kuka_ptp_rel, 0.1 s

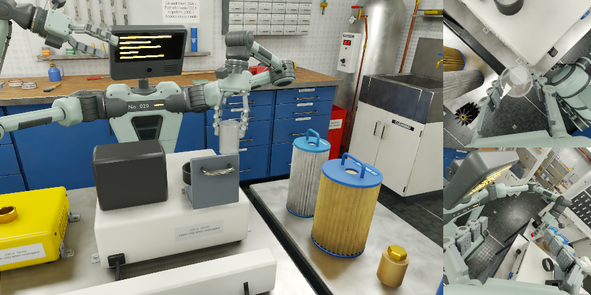R joints 91 45 -25 104 -38 89 -34, 335 -96 357, -18 89 -41, 87 34 35, 116. L joints 124 53 -90 103 -69 94 -162, 521 196 155, 25 -17 -95, -58 -82 0, 55. Torso joints 279. Camera 1268 -69 450, -87 28 -40, 30 95 1

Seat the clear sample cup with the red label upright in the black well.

L: PTP_REL {A1 0.36, A2 -2.22, A3 0.15, A4 -3.45, A5 -0.22, A6 0.95, A7 0.45}
L: GRIP(51.4)
